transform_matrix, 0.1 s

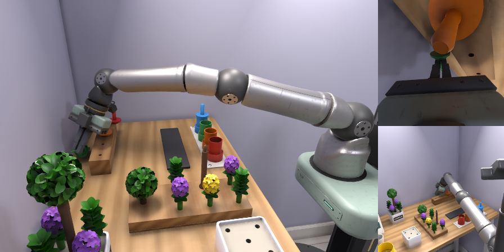R 847 -125 49, 47 24 -85, -82 48 -32, 5. Base. Camera 648 626 462, -17 -89 -43, -98 18 1
matrix: -0.335 -0.818 0.467 0.847 -0.844 0.481 0.236 -0.125 -0.418 -0.315 -0.852 0.049; gripper: 0.005
base: 0.000 0.000 0.000

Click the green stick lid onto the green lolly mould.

matrix: -0.335 -0.818 0.467 0.846 -0.844 0.481 0.236 -0.122 -0.418 -0.315 -0.852 0.082; gripper: 0.000
